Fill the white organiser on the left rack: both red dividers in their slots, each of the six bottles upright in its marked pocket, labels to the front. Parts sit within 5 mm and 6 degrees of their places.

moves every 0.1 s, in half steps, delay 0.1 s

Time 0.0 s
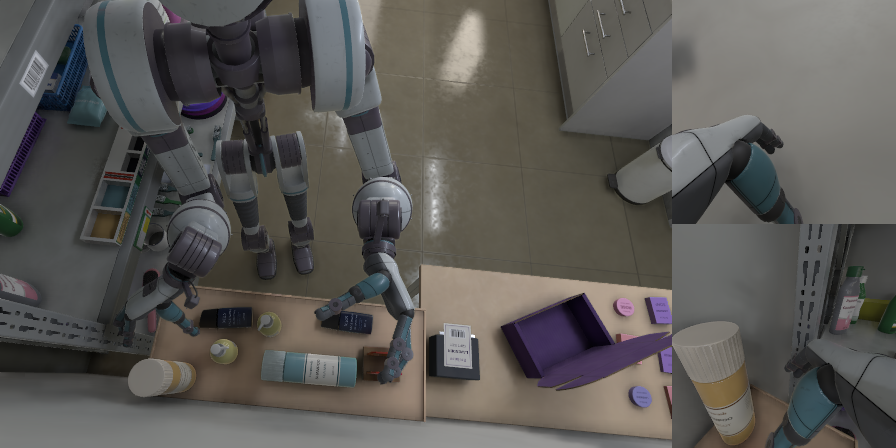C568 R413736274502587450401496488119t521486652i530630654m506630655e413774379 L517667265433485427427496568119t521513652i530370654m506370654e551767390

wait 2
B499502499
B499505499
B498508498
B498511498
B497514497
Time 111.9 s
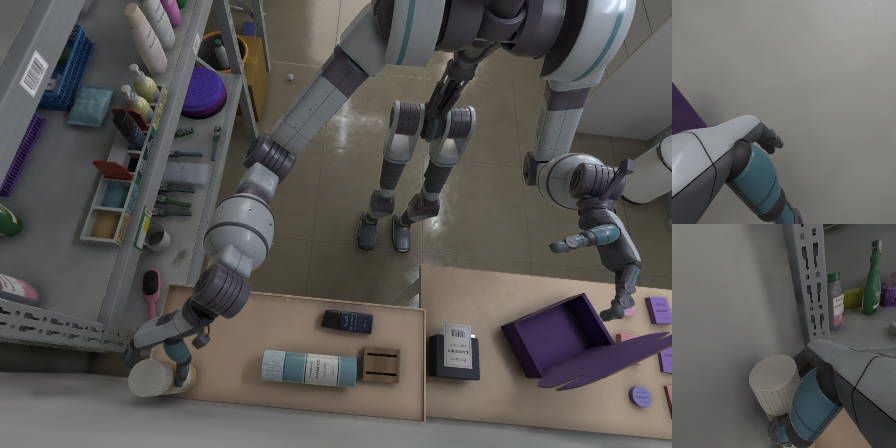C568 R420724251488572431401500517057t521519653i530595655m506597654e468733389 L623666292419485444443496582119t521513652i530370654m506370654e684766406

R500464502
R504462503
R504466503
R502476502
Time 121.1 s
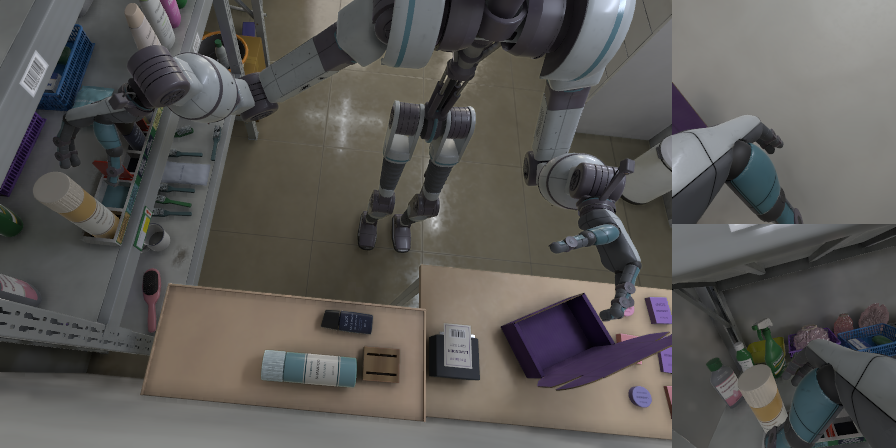C568 R387684351476572435407501536084t521506653i530610655m506610655e455735441 L622667292419485444444496582119t521513652i530370654m506370654e684766407

R598538475498460498500e548544517
R594544464498458498500e549542513
R589546455498458498500e545538510
R585548446499458496500e539534507
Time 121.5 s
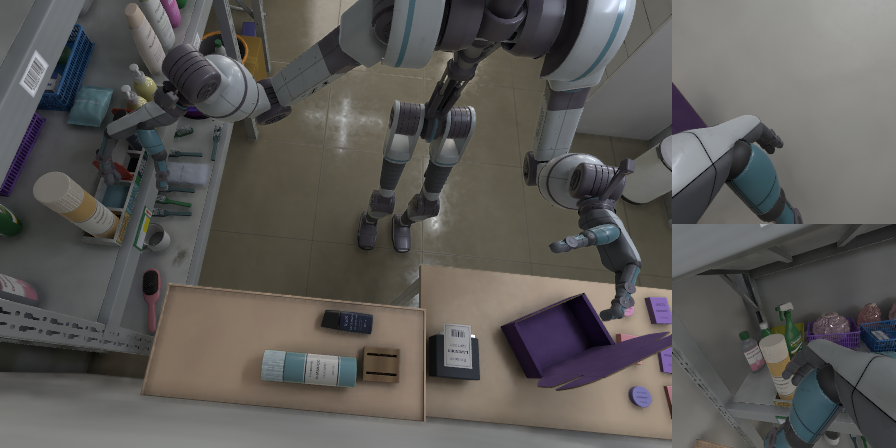C568 R408690347494572431401501511086t521505653i530611655m506611655e464744444 L623666292419485444444496582119t521513652i530370654m506370654e684766406

R580548437496458497500e536528504
R577546432496458497500
R574548428496458497500
R572546423496458497500
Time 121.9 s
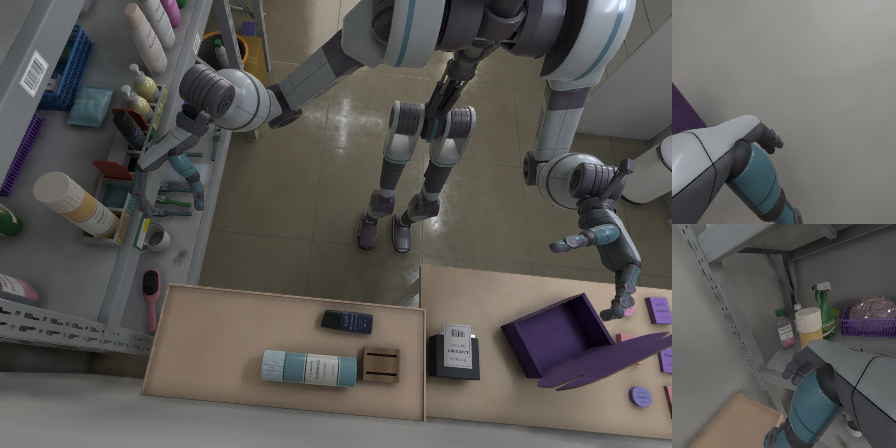C568 R425699335514571431402502482086t521505653i530611655m506611655e471750445 L622666292419485444443496582119t521513652i530370654m506370654e684766406

R569544419496458499500
R566544416496458499500
R562542411496460499500
R561542409496460499500
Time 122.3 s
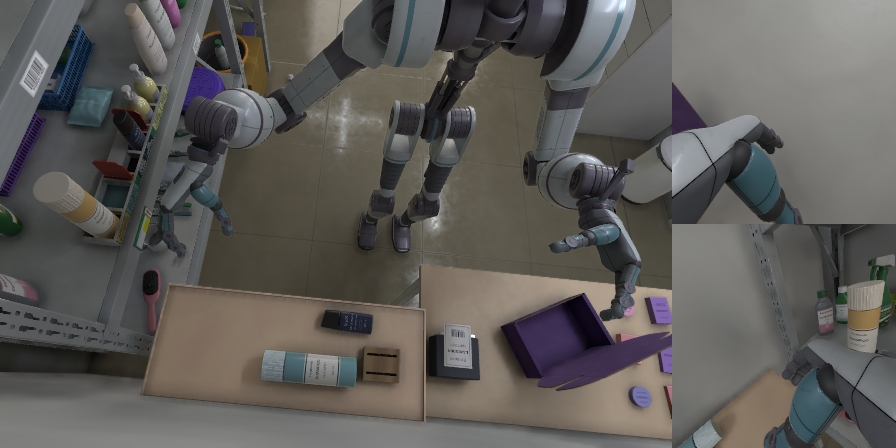C568 R440708320534570437411502455086t521505653i530611655m506611655e474752443 L622666292419485444443496582119t521513652i530370654m506370654e684766406

R559540407496460499500
R557540404496460499500
R555538404496460501500
R556538402498460502500
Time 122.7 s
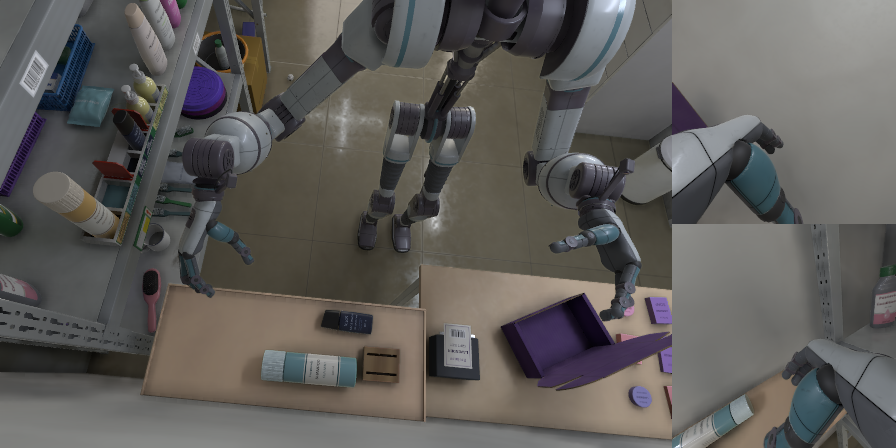C568 R453716302550569448427502432086t521505653i530611655m506611655e472751435 L622666292419485444443496582119t521513652i530370654m506370654e684766406

R554538402498460502500
R554538402498460502500
R556540402498460502500
R557540404498460502500e504482407
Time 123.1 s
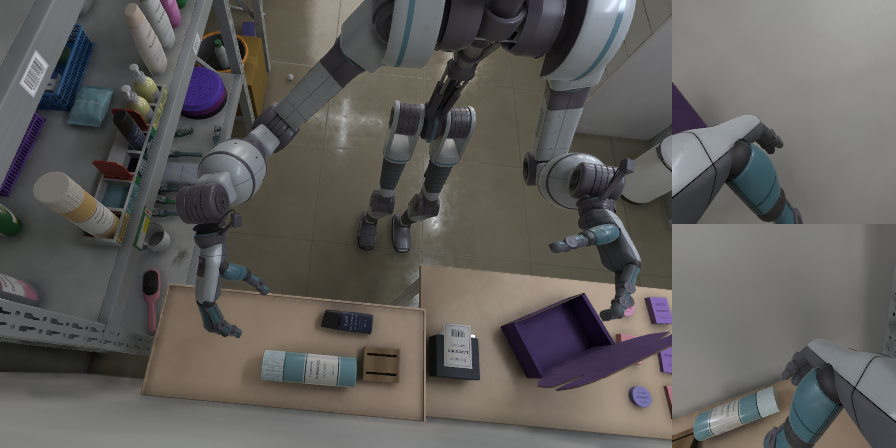C568 R465724283562569463449500414086t521505653i530611655m506611655e469747421 L622666292419485444443496582119t521513652i530370654m506370654e684766406

R557540406498460502500e513482403
R561542409498462502500
R563544420498464502500
R562548434498470502500
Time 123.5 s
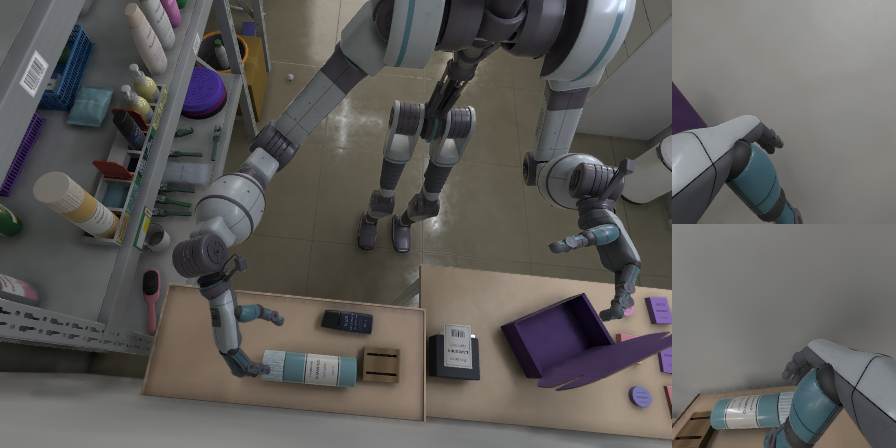C568 R477732266569570481475499403086t521505653i530611655m506611655e470742402 L622666292419485443443496582119t521513652i530370654m506370654e684766406

R552544456500480502500
R541534475500490502500
R524520490
hold
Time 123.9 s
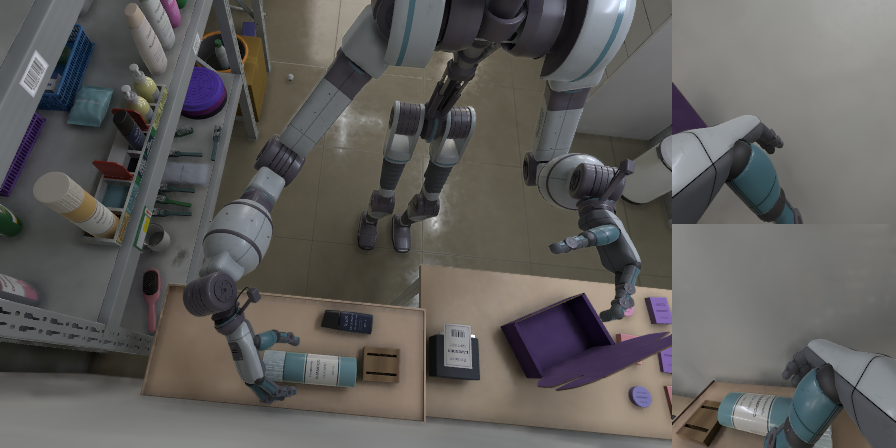C568 R488740257571570493492498400086t521505653i530611655m506611655e475741391 L622667292419485444443496582119t521513652i530370654m506370654e684766406

R500500500
hold
hold
hold
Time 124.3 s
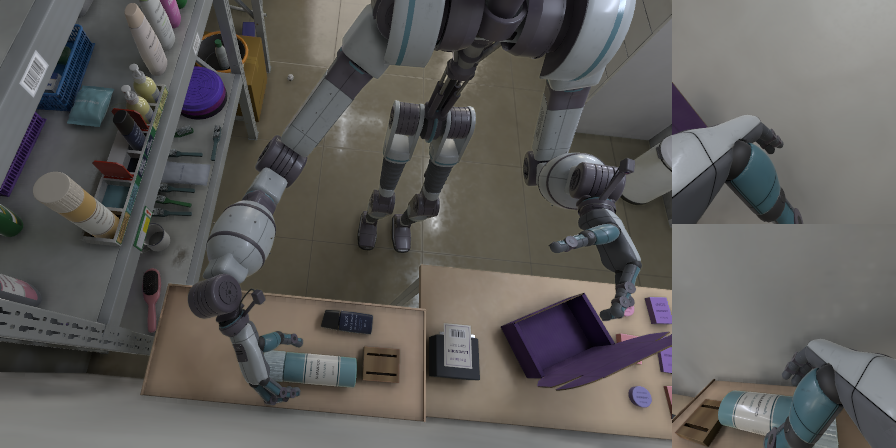C568 R489741256571570492491498400086t521505653i530611655m506611655e475741391 L622666292419485444443496582119t521513652i530370654m506370654e684766406

hold
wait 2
R500504500
R500506500
R500506500
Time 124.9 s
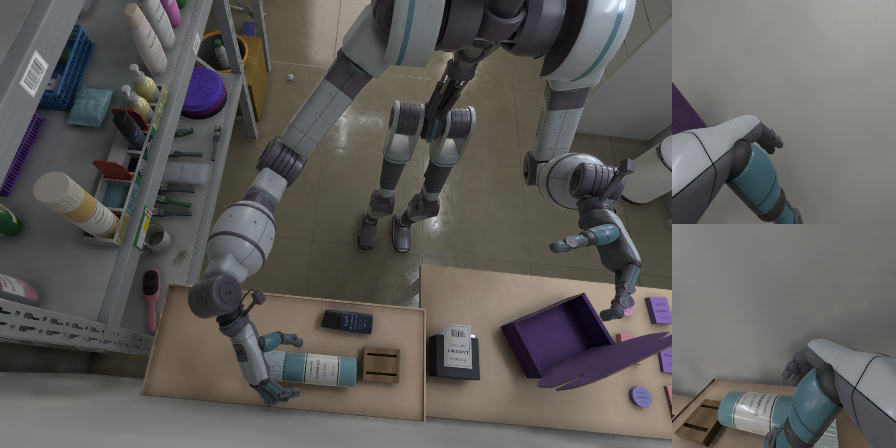C568 R489742256571570492491498400086t521505653i530611655m506611655e475741391 L622666292419485444444496582119t521513652i530370654m506370654e684766406

hold
hold
R508508499
R518518499
R531528497502500498500
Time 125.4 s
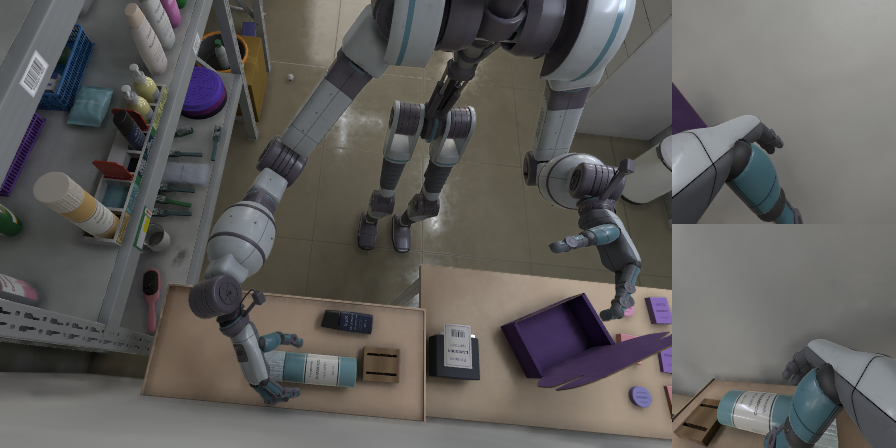C568 R489743256571570492491498400086t521505653i530611655m506611655e476742391 L622666292419485444444496582119t521513652i530370654m506370654e684766406

R535530496
R535532496
R531532497
R523526498
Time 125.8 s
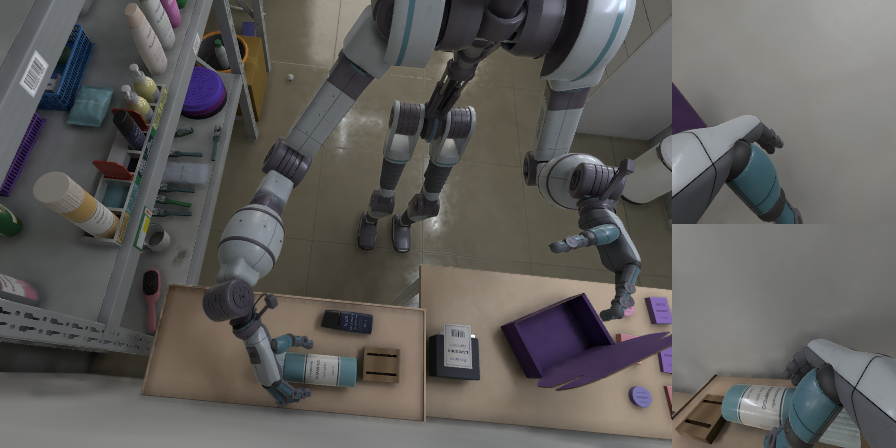C568 R496749256571570493491499400086t521505653i530611655m506611655e479745392 L623666292419485444443496582119t521513652i530370654m506370654e684766406

R516516499
R508508499
hold
L500500500
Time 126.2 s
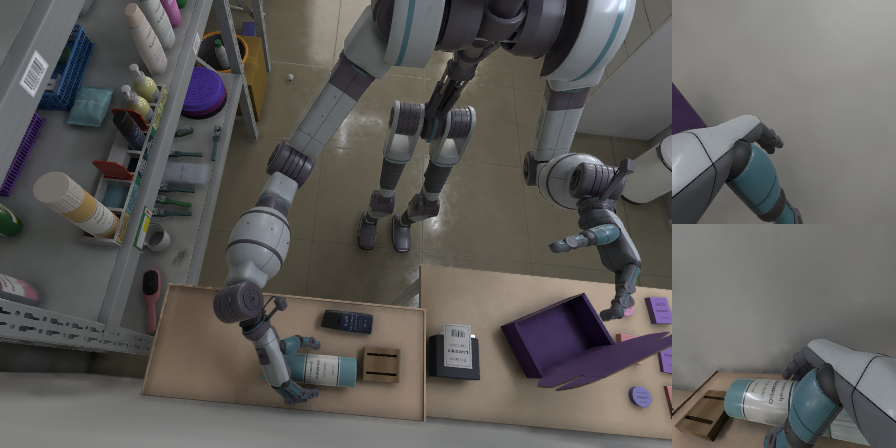C568 R500752255571570493491499400086t521505653i530611655m506611655e482747393 L622666292419485444443496582119t521513652i530370654m506370654e684766406

Rt500502500m500498500
Rt500505500i500497500m500495500
hold
Rt500505500i500497500m500495500
Rt500504500i500497500m500495500
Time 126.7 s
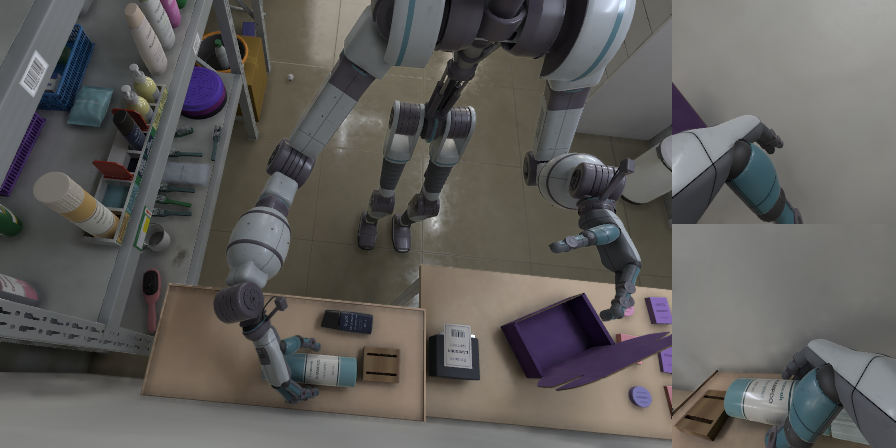C568 R500753255571570493491499400078t521509653i530609655m506606655e482747393 L622666292419485444444496582119t521513652i530370654m506370654e684766406

Rt500504500i500497500m500495500
Rt500504500i500497500m500495500
Rt500504500i500496500m500495500
Rt500504500i500496500m500495500
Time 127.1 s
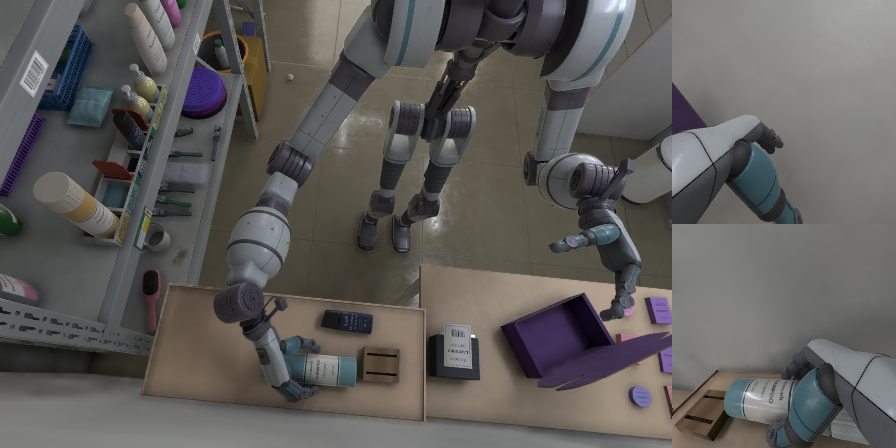C568 R500753255571570493491499400069t522514653i530605655m506601655e482747393 L622666292419485444444496582119t521513652i530370654m506370654e684766406

Rt500504500i500496500m500494500
Rt500504500i500496500m500500499
Rt500499500i500496500
Ri500495500
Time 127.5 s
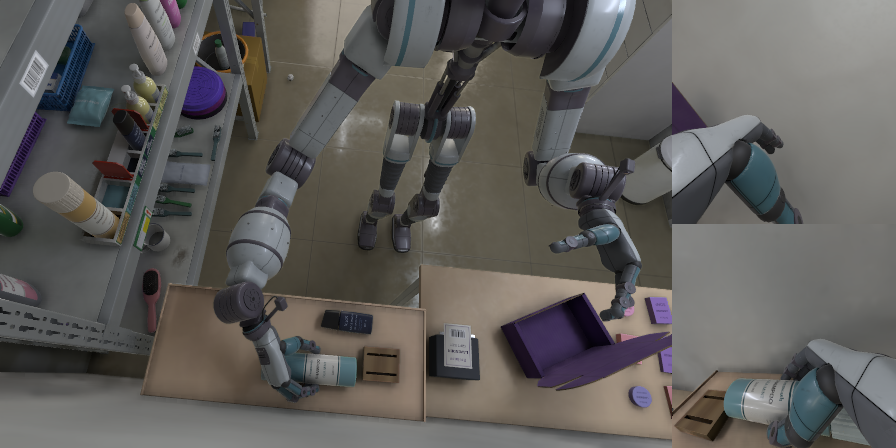C568 R500753255571570493491499400063t522516653i530600655m506598655e482747393 L622666292419485444444496582119t521513652i530370654m506370654e684766406

Ri500495500
Rt500511499i500494499m500497500
Rt501523497i500488498m500493499
R500498500t502532495i500482497m500490499
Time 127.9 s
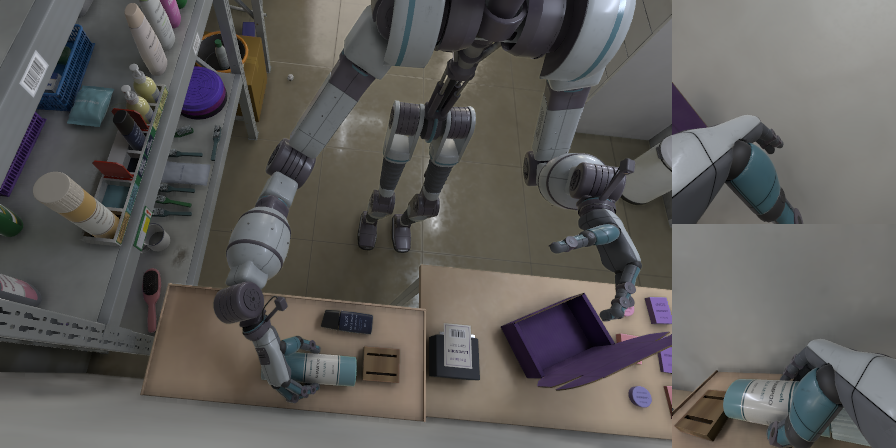C568 R500753255571570493491499400061t521516653i530597655m506598654e482747393 L622666292419485444443496582119t521513652i530370654m506370654e684766406

R500492500m500491498
R500486498t502530494i500479496m500489498
R500474498m501488498
R500466500t504530494
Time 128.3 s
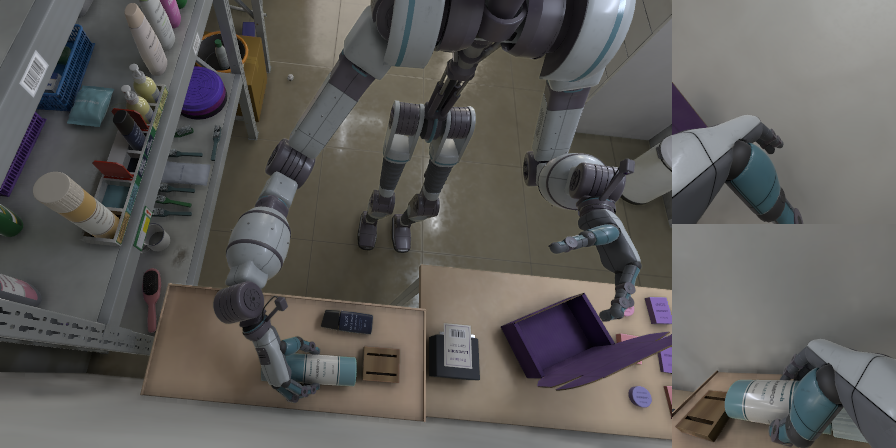C568 R500751255571570493491499400057t520519653i530596655m505597654e481746393 L622666292419485444443496582119t521513652i530370654m506370654e684766406

R500464502
R498466502
R498476502
hold
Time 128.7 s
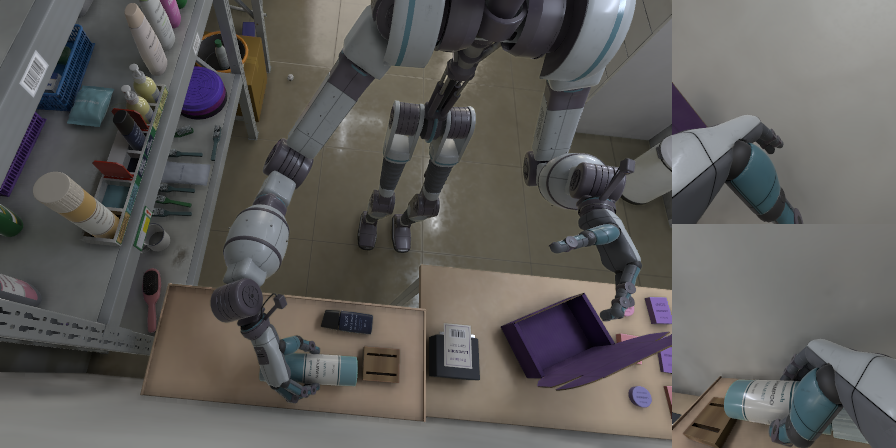C568 R500745255571570493491499400057t520519653i530596654m506596654e480745391 L622666292419485444444496582119t521513652i530370654m506370654e684766406

hold
Rt505530494
hold
hold
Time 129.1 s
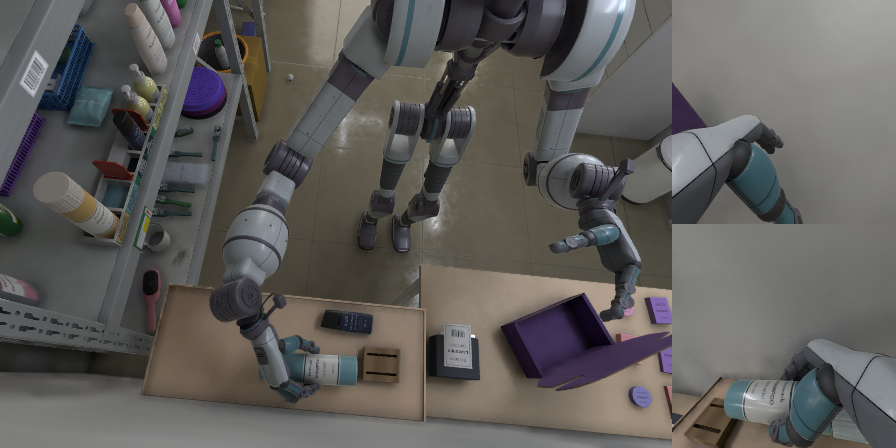C568 R500744255571570493491499400057t520519653i530596654m506596654e480744391 L622666292419485444444496582119t521513652i530370654m506370654e684766406

R486492508499498504500
R471486515497494508500
R458480521493490515500
R453480524490488521500
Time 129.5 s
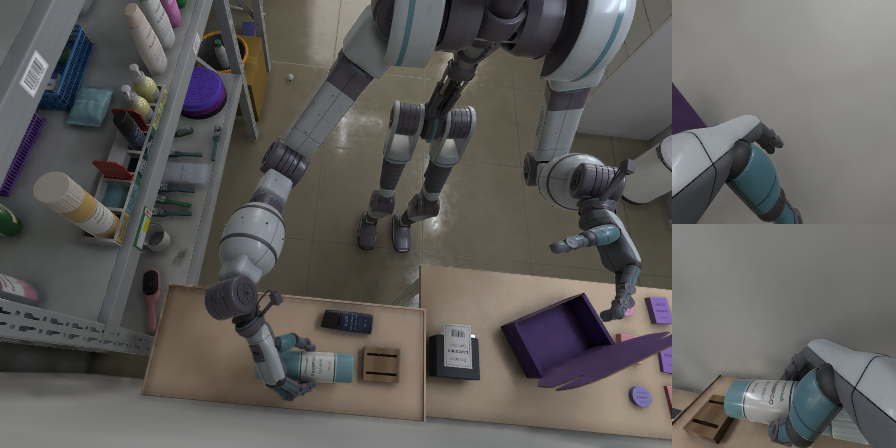C568 R496743257569573494494497400057t521519653i530596654m506596654e478743392 L623666292419485444444496582119t521513652i530370654m506370654e684766406

R451480526487486526500
R448478527485484530500t505531494
R448476529484482532500
R448476531486484532500
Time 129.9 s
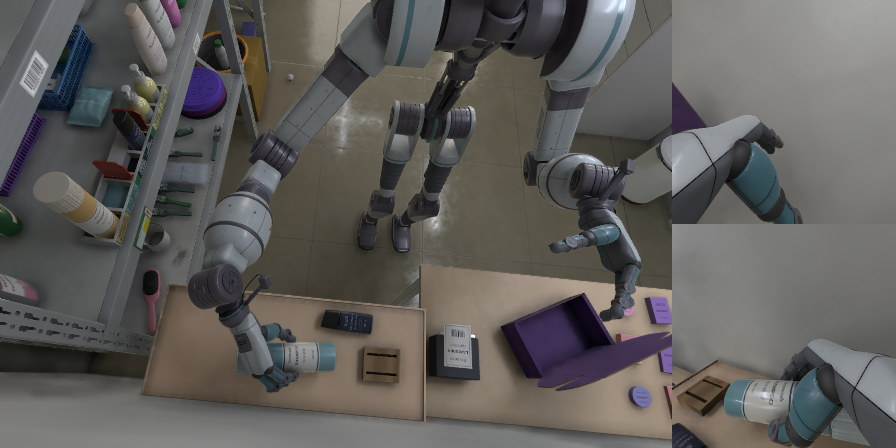C568 R485740262554584492506487401057t521519653i530596654m506596654e470739395 L622666292419485444444496582119t521513652i530370654m506370654e684766406

R448476529486486532500
R448476529486488532500
R448476527486488534500
R448476527486488534500e472484532
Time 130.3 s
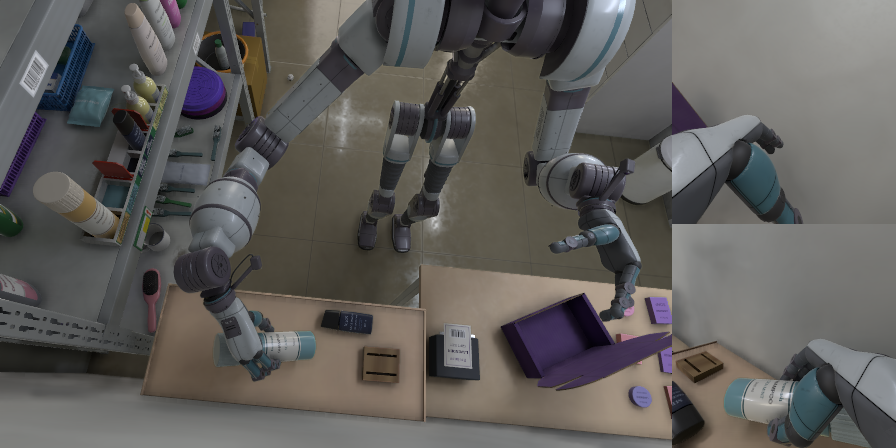C568 R473736268534593488519480404057t522519654i530596654m506595654e462734401 L622666292419485444444496582119t521513652i530370654m506370654e684766406

R448478527486490534500e474484534
R449480526488492534500
R449480524488494536500
R451484524489494537500
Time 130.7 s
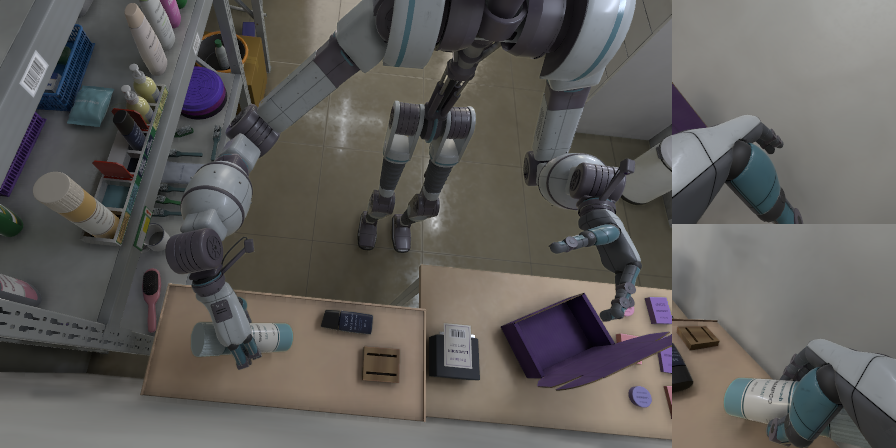C568 R462733272511597480531477408057t523519654i530596654m506595654e456731408 L622666292419485444444496582119t521513652i530370654m506370654e684766406

R453486524489496539500
R453486522491496539500
R451490522491498537500
R452492520493498537500
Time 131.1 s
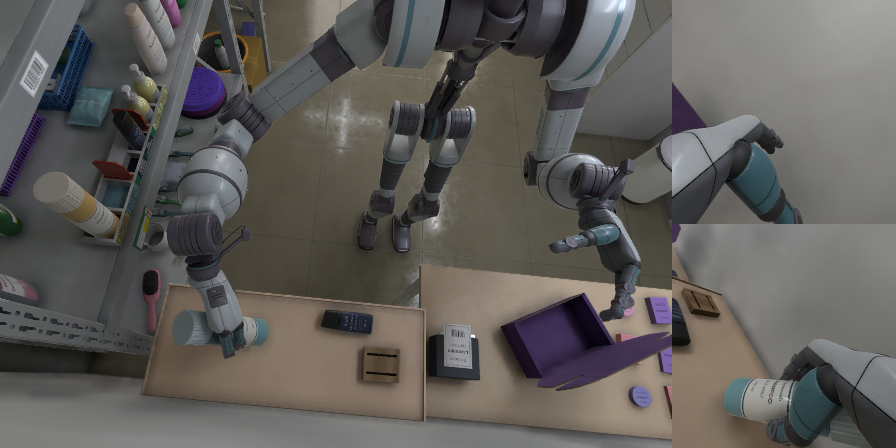C568 R451731276486595473540480410057t524519654i530596654m506595654e451727416 L622666292419485444444496582119t521513652i530370654m506370654e684766406

R454496520493498537500t501531493m500491497
R456496519493498537500
R458500519496498536500
R460500517496498534500
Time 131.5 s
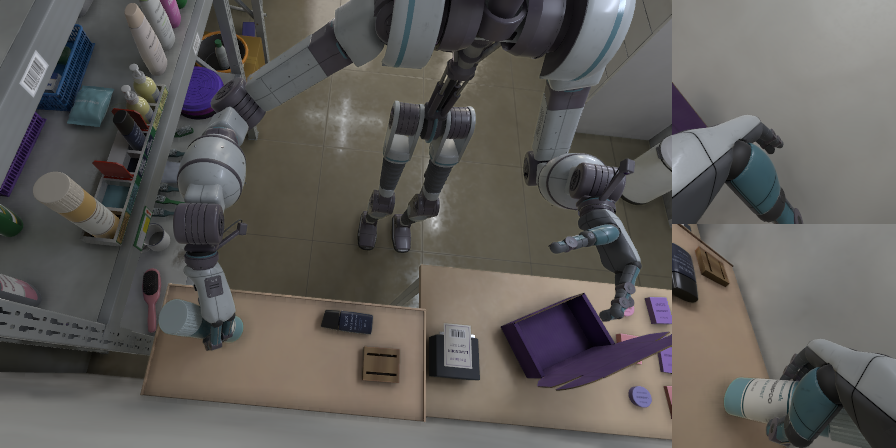C568 R440730280463587468545487412057t524519654i530596654m506595654e446723424 L622666292419485444444496582119t521513652i530370654m506370654e684766406

R465502514496498532500
R469504513497498528500
R467506513498500524500t500531494i499481497
R465508514499500520500
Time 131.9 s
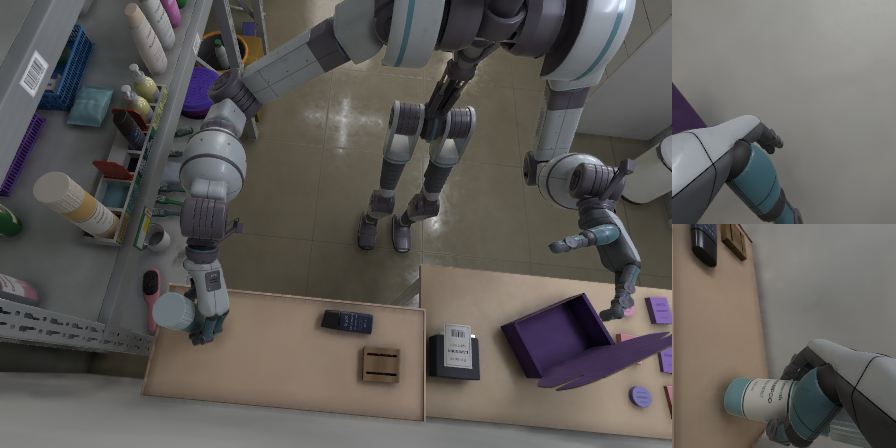C568 R432731283446576465548495413056t524519653i530596654m506595654e444721430 L622666292419485444444496582119t521513652i530370654m506370654e684766406

R467510513500500514500
R474508512501500508500e502504514
R486504508499500504500t499530494m500490498e503506507
R497500504
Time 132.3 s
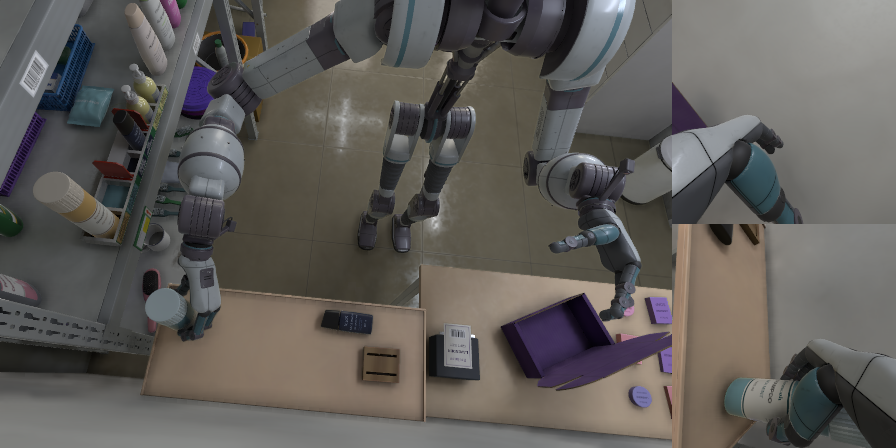C568 R425733285439571465549499413057t524519654i530596655m506595654e444720434 L622666292419485444444496582119t521513652i530370654m506370654e684766406

hold
hold
hold
hold
hold
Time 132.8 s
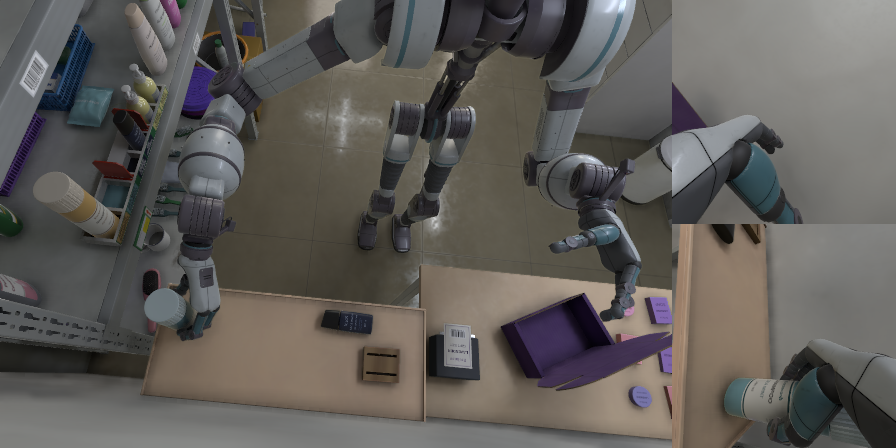C568 R425734285439571465549499413057t523519653i530596655m506596654e444721434 L622666292419485444443496582119t521513652i530370654m506370654e684766406

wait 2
Rt499530493
R504494501
hold
R502496500
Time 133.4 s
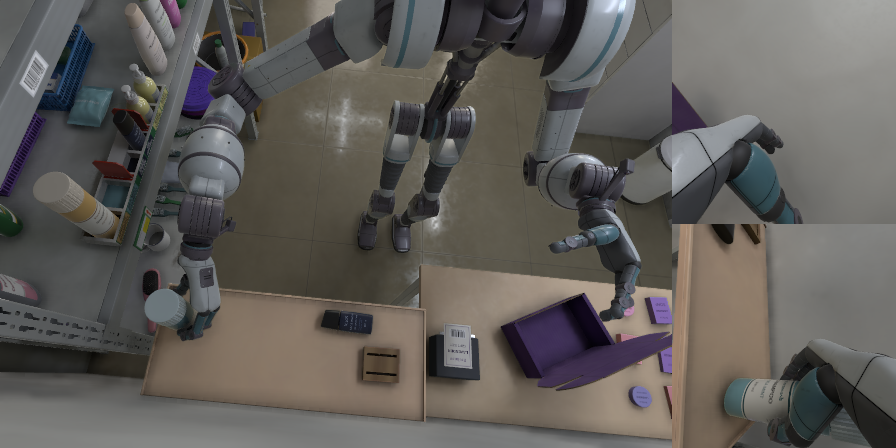C568 R425733285439571465549499413057t522519653i530596655m506596654e444721434 L622666292419485444443496582119t521513652i530370654m506370654e684766406

hold
hold
R502498500502500500500
R502502498504500501500
R501506496506500501500
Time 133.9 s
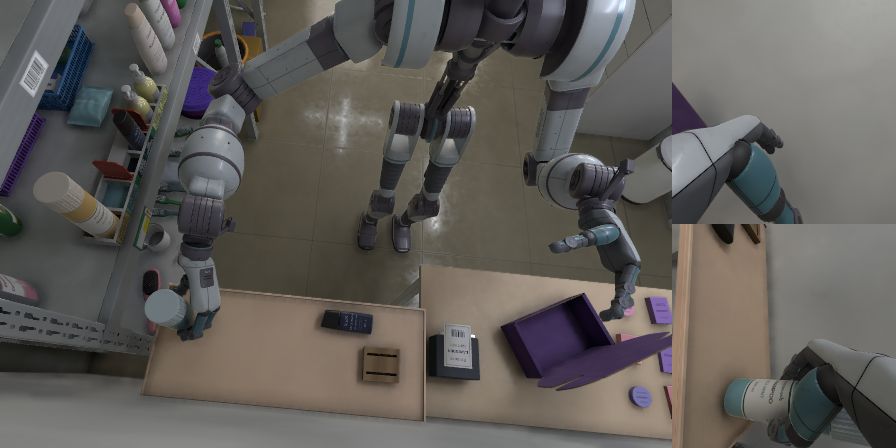C568 R425734285439571465549499413057t522519653i530596655m506596654e444721434 L622666292419485444444496582119t521513652i530370654m506370654e684766406

R501508496
R500508498
R502508500
R502508502
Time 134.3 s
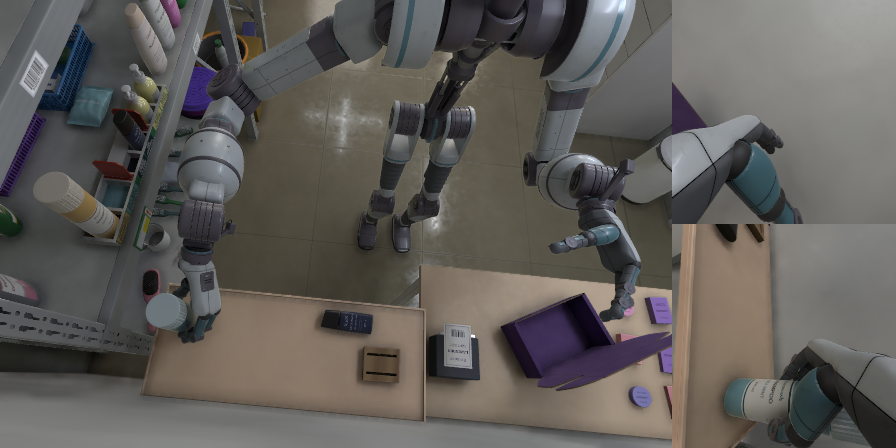C568 R425736284439572467549502413057t522519653i530596655m506596654e443720433 L622666292419485444443496582119t521513652i530370654m506370654e684766406

R502508502
R502508500
R502498500
R500494500
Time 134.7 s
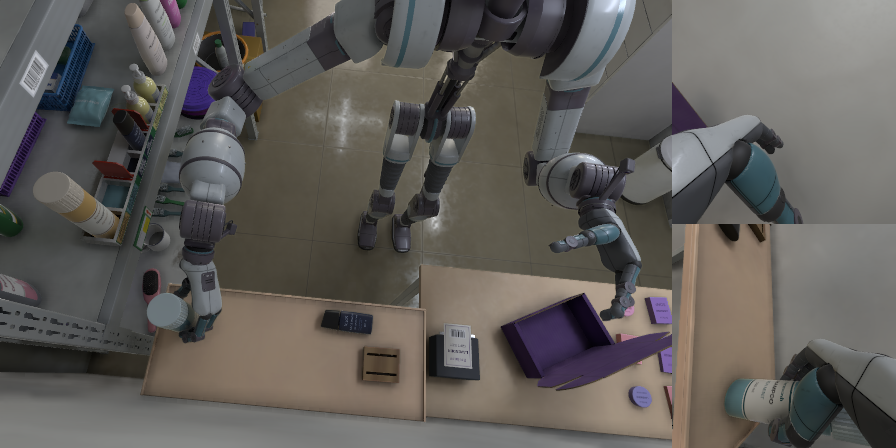C568 R425737284439571467549501413057t521519653i530596655m506596654e444721433 L623666292419485444444496582119t521513652i530370654m506370654e684766406

hold
hold
hold
L502498502
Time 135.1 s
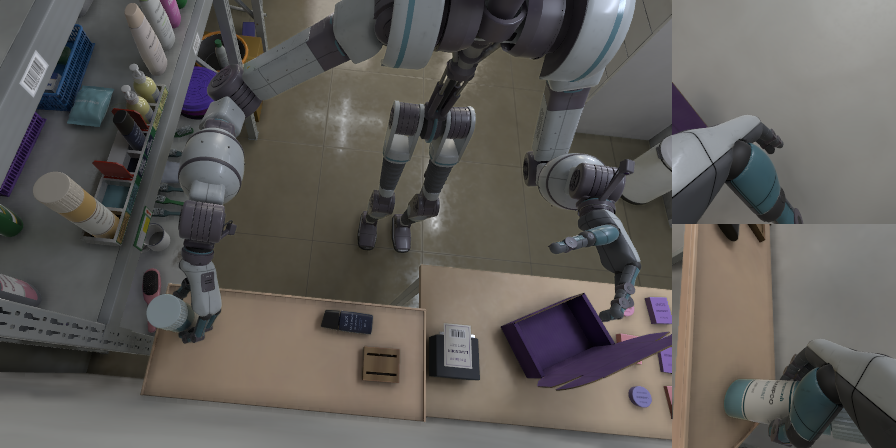C568 R425737284439572467549501413057t521519653i530596655m506596654e444721433 L622667292419485444443496582119t521513652i530370654m506370654e684766406

Rt501527495i500483497m501490497
Rt500512499i500492499m500495499
Rt499500500i499500500m499500500
Rt500499500i499501500m499501500
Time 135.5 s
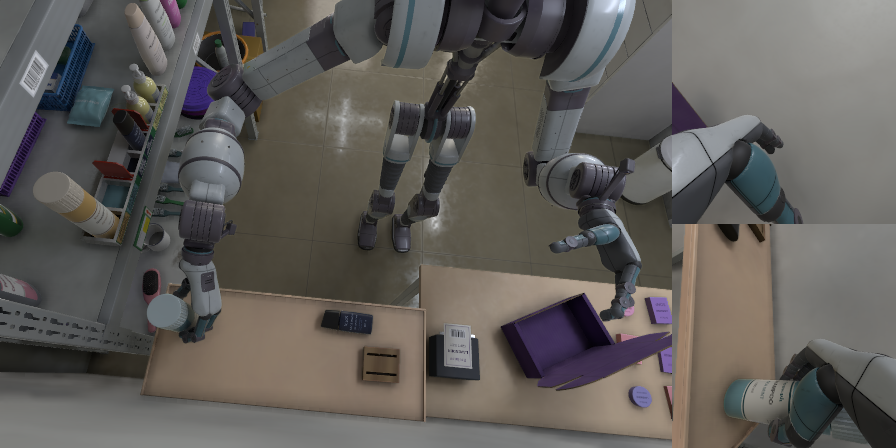C568 R425736284439572467549501413058t521518653i530596655m506596654e444721433 L622666292419485444443496582119t521513652i530370654m506370654e684766406

R502496500m500501500
Rt500501500i500501500m500501500
Rt499500500i500502500m500502500
Rt499496500i500506500m500506500
Rt499493500i500509500m500509500
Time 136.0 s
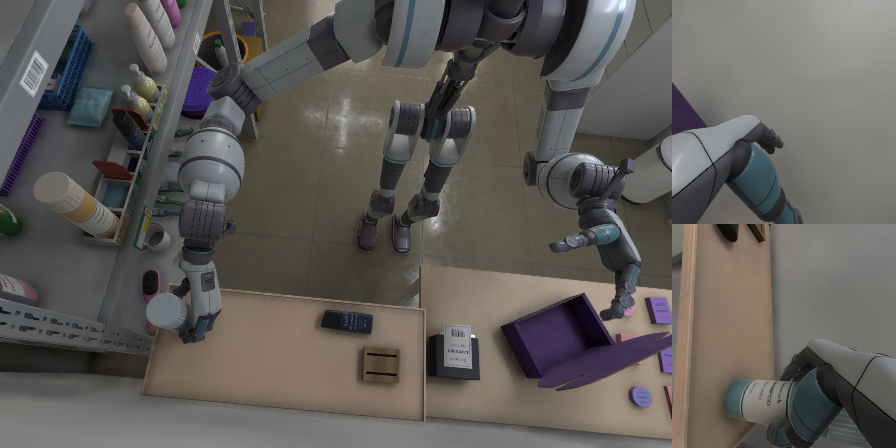C568 R425736284439572467549501413063t521515653i530598655m505598654e444720433 L622666292419485444444496582119t521513652i530370654m506370654e684766406

Rt500491499i500508500m500508500
Rt500495500i500504500
Rt501499500
hold
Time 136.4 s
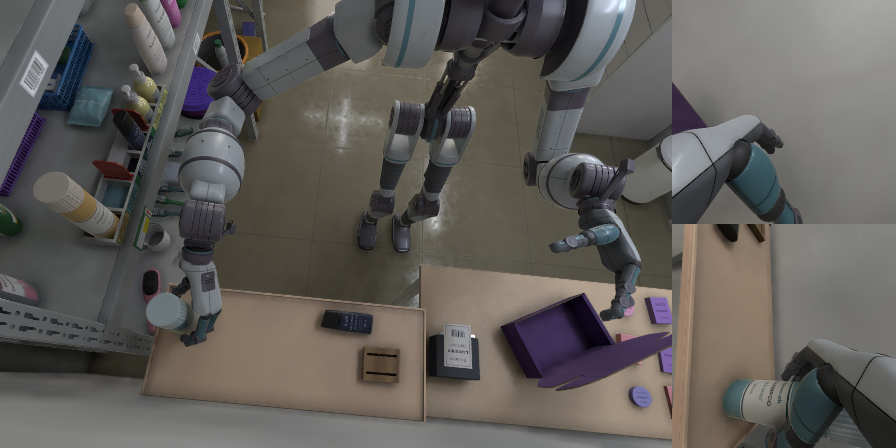C568 R425736284439572467549502413079t521507653i530607655m505607654e444721433 L622666292419485444443496582119t521513652i530370654m506370654e684766406

R506492503
R515482509
R528466515
R537458521
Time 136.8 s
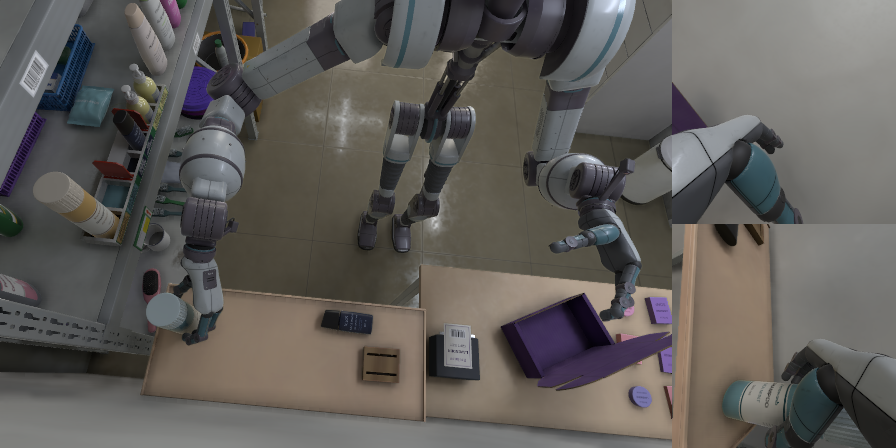C568 R427734285439572467549502413079t522508653i530607655m505607654e443720433 L622666292419485444444496582119t521513652i530370654m506370654e684766406

R534454524500496500500
R528456527498488500500t500499500i500501500m500501500
R516464527498478498500t500496500i500504500m500504500
R506474525496470497500
